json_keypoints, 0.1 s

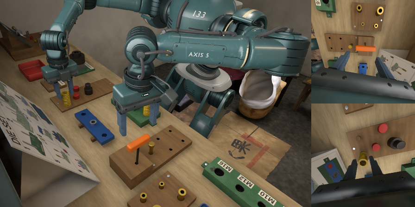R 553 -172 63, 0 1 -100, -100 0 0, 37. L 529 233 187, 0 0 -100, 99 -16 0, 76. Base. Camera 796 547 573, -57 -55 -61, -74 67 7
{"right": {"points": [553.2, -173.0, 183.0, 581.5, -172.1, 63.0, 524.9, -172.4, 63.0]}, "left": {"points": [529.0, 232.6, 307.4, 576.5, 225.3, 187.5, 482.0, 240.2, 187.3]}, "base": [0.0, 0.0, 0.000]}

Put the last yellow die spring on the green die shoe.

{"right": {"points": [552.2, -173.4, 182.0, 563.2, -172.2, 62.1, 543.2, -172.3, 61.9]}, "left": {"points": [510.6, 224.8, 329.4, 536.2, 213.5, 209.5, 485.4, 236.1, 209.4]}, "base": [-0.1, -0.1, 0.000]}
